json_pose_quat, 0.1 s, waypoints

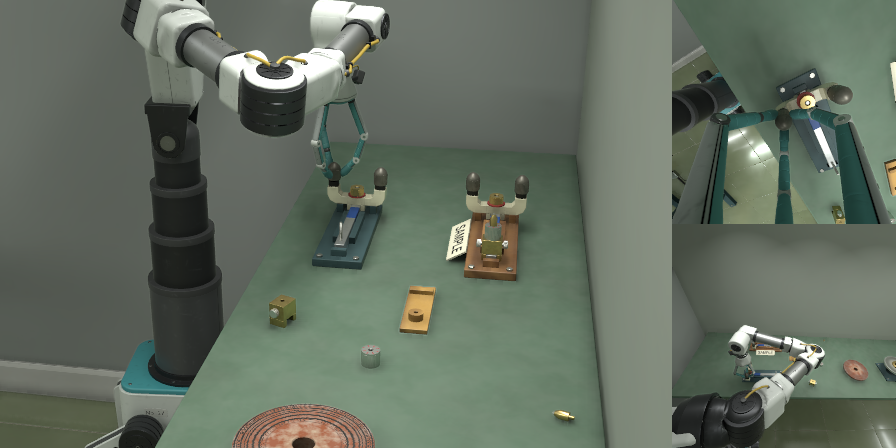R 347 -147 99, 0 0 -100, 47 -89 0, 19, tips 0 -16 198, 14 8 198, -14 9 199. Base. Camera 481 -2004 795, -6 91 -40, 100 7 -1
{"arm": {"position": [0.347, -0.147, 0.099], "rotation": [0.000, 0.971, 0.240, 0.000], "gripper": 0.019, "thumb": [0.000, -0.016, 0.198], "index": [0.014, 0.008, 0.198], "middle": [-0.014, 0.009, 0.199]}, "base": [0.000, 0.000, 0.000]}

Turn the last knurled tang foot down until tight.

{"arm": {"position": [0.347, -0.147, 0.100], "rotation": [0.000, 0.996, -0.089, 0.000], "gripper": 0.005, "thumb": [0.000, -0.003, 0.194], "index": [-0.005, 0.001, 0.191], "middle": [0.003, -0.003, 0.191]}}
